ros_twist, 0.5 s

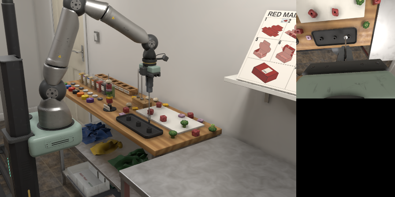R 451 -157 1097, 0 0 -100, 0 -100 0, 4. Base. Camera -403 -1340 1532, 55 77 -31, 81 -58 0

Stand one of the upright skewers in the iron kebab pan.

twist: {linear: {x: -0.023, y: -0.034, z: -0.001}, angular: {x: 0.00, y: 0.00, z: 0.00}}
gripper: {position: 0.000}
cmd_vel: {linear: {x: 0.000, y: 0.000}, angular: {z: 0.000}}
